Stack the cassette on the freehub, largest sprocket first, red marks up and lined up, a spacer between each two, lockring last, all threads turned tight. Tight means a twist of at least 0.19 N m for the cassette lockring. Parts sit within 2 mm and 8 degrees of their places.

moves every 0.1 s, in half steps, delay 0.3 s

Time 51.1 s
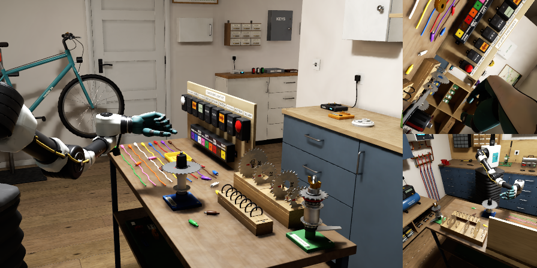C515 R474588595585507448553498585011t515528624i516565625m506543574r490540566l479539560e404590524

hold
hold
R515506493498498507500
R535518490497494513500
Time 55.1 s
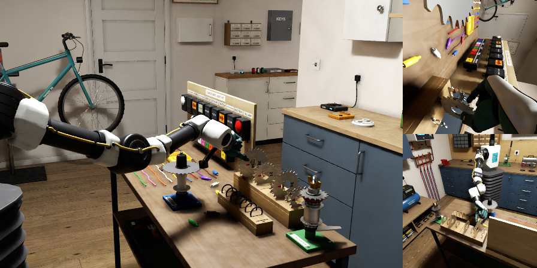C515 R536609596575557534461498592008t515530624i516564625m506544574r490540566l479539560e451578505

Rt500504500i500496500
Rt499504500i500496500
Rt500504500i501496500
Rt500504500i501496500
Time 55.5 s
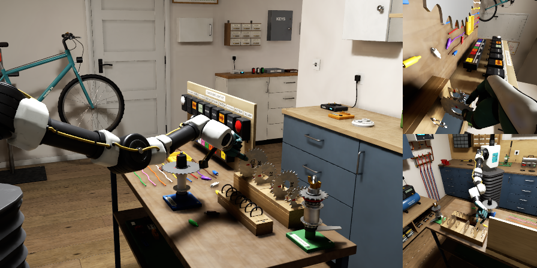C515 R536609597575557534461498592001t515535624i516559625m506544574r490540566l479539560e451578505

Rt500504500i500496500
Rt500504500i500496500
Rt501506498i501494498
Rt502517493i503483492m500500498r500501498l500500498
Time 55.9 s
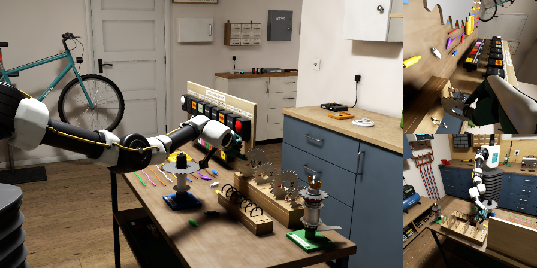C515 R536609596575557534461498592000t515540624i517555626m506544574r490540566l479539560e451578505

Rt504528486i506473485m500500497r500500497
Rt504530484i506471483m500500497r500500497l501500497
Rt504530484m500500497r500500497
Ri506471484m500500497r500500497l501501498
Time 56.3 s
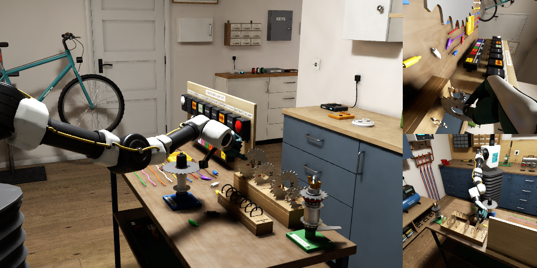C515 R536609596575557534461498592000t515541624i516553625m506544573r490540566l479539559e451578505

Rm500500497r500500497l500500498
Rm500500497r500500497l500500498
hold
Ri506470483m500500497r500501497l500501498
hold
R495494497
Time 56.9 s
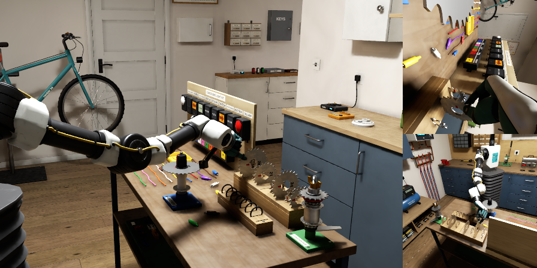C515 R536609597575557534461498592000t515543624i517553625m506544567r490540560l479540554e451578505

Rt503529485m500501498r500501499l500501498
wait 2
R496480495r499501499
R496466495
R496450495
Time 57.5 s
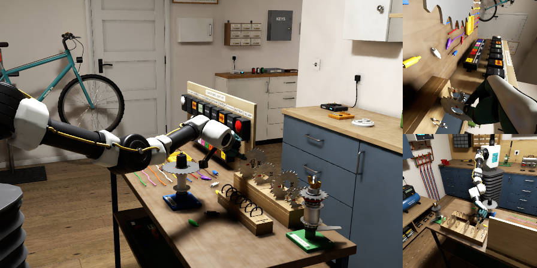C515 R536609597575557534461498592000t515543624i517553625m507545563r490541557l478541551e451578505

R493442498499500498500
R480438498488498494500
R463442496477498488500
R449458495468498482500
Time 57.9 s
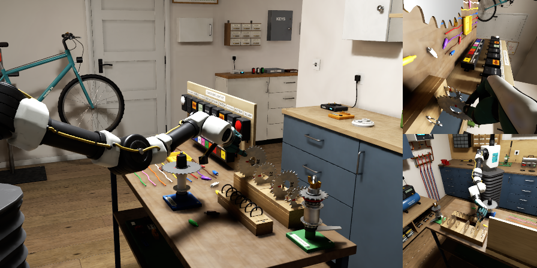C515 R536604596575557534461498592000t515543624i517553625m507545563r490542556l478541551e452578504

R442476492464500480500
R440484489464502480500
R437486486464504480500
R433484484462504479500
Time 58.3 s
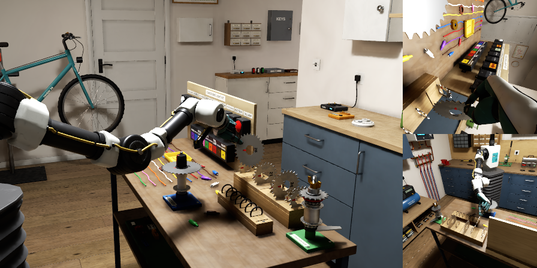C515 R530595596578556527460513591000t514543624i517553625m507545563r490542556l478542551e450579506

R429482482462506479500
R424482482462506479500
R421482482462504479500
R418480481461504480500t506529485r500501500
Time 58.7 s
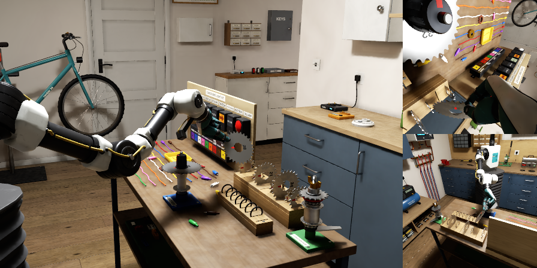C515 R519592593586550512465540585000t514543624i517553625m507545563r490542556l478542551e442584510

R418482478461504480500
R420484477462504479500
R423490475462504479500
R425494473462504479500
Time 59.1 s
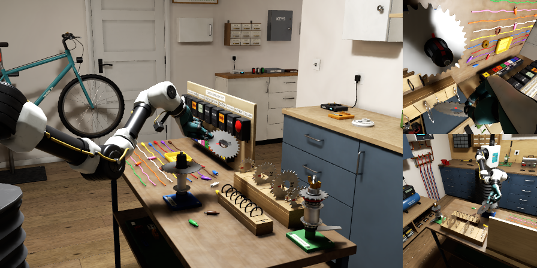C515 R504589589592538498475565572000t514543624i517553625m507545563r490542556l478542551e430588516

R425500473461504480500
R422504473462504479500
R425510473462504479500
R427524477464504480500
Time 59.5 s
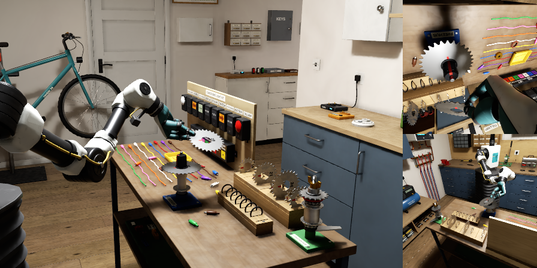C515 R491586584596526489485581556000t514543624i517553625m507545563r490543556l478542551e418591519

R435534480468502482500
R457544488480500488500
R482542494492500493500
R496526498
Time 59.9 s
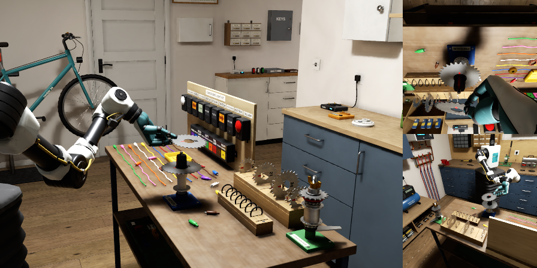C515 R475589579598507482499595531000t514543624i517553625m507545563r490543556l478542551e405595519

R499510498
hold
hold
hold
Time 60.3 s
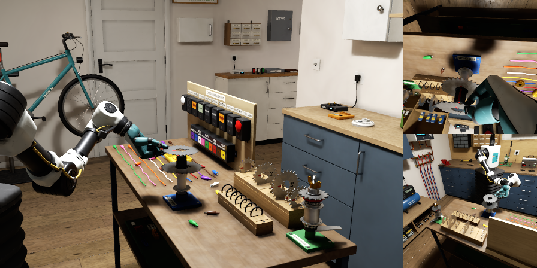C515 R470597577598500481505597522000t514543624i517553625m507545563r490543556l478542551e400599516

hold
R499496498
R500496500
hold
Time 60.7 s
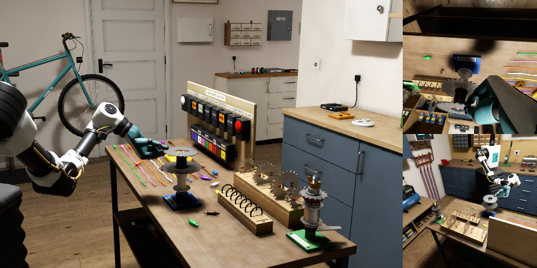C515 R470597577598500481505597522000t514543624i517553625m507545563r490543556l478542551e400599516

hold
hold
R497500497500500497500t507529485
R497504497502498493500
R499508498502498493500
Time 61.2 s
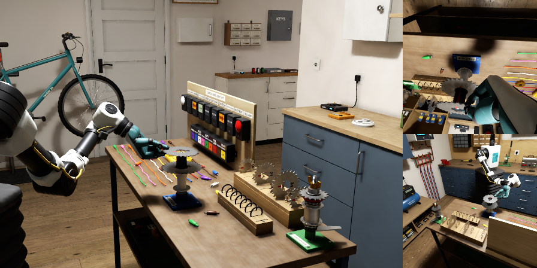C515 R470597578598500481505597522000t514543624i517553625m507545563r490543556l478542551e400599517

R499508498502498493500
R500510497
R499514496502500496500
R497514497
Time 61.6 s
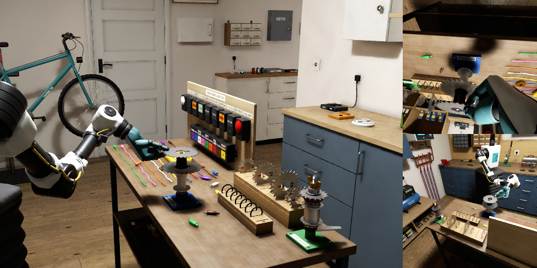C515 R470598578598497482507597523000t515543624i517553625m507545563r490543556l478542551e399600515

R496518498
R497520500
R499522498
R499514498
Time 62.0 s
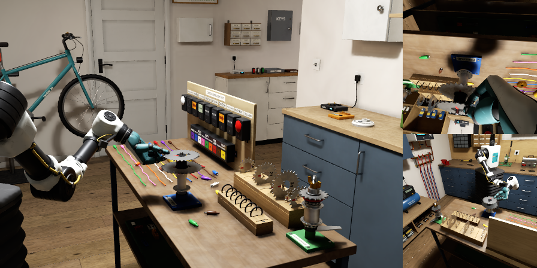C515 R471601577598495482509597524000t515543624i517553625m507545563r490543556l478542551e399602514

hold
hold
hold
Rt504515494i503484493
